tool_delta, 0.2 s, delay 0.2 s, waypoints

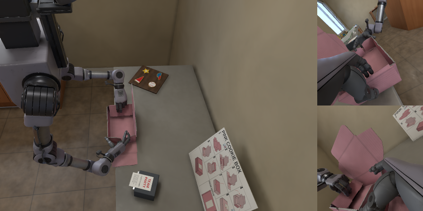R -151 1179 748, -18 14 97, 97 -16 20, 96, tips 14 -23 119, 26 104 125, 5 108 125, -11 40 66, -27 38 60. L -168 1195 973, 2 99 -10, -20 11 97, 38, tips 15 -20 124, 23 -73 125, 5 -74 126, -11 -40 67, -27 -38 59. Base. Camera 1252, 6 76 65, 100 -8 0

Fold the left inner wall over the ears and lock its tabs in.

R497498507490498504500t500502501i500502500m500497501r500500500l500500501 L501500501501499500501t500500500i500501500m500502499r500500500l500500500 B500500500
